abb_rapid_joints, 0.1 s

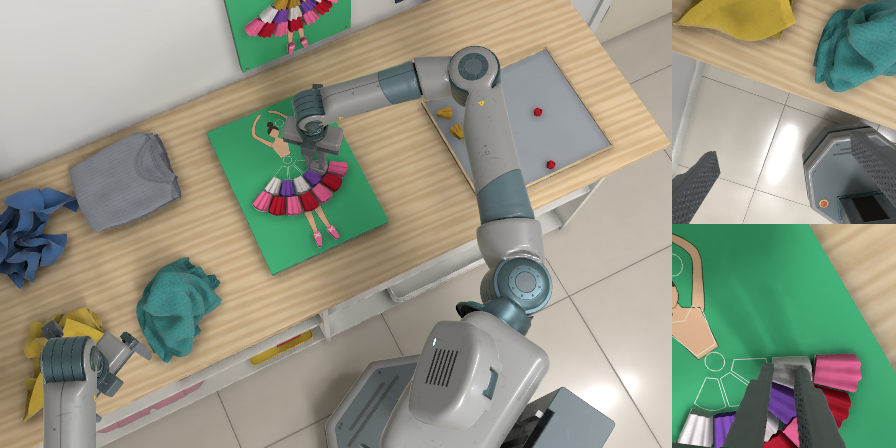R joints 97 51 -108 99 -88 77 117, 616 -333 849, 0 0 -100, -94 -35 0, 21. L joints 123 52 -103 102 -68 98 -130, 561 323 1104, 0 0 -100, 0 -100 0, 128. Torso joints 641. Base. Camera 118 228 2479, 21 -27 -94, -81 -59 -1
T_ROB_R: MoveAbsJ [97.2,50.7,-107.7,98.9,-87.6,77.2,117.0], vmax, fine, tool0;
T_ROB_R: g_MoveTo 21.3;
T_ROB_L: MoveAbsJ [122.6,51.8,-103.4,102.4,-68.1,98.0,-130.2], vmax, fine, tool0;
T_ROB_L: g_MoveTo 128.0;
Set_torso [640.9];
Set_base [0.0,0.0,0.0];

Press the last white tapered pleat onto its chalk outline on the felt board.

T_ROB_R: g_MoveTo 4.9;
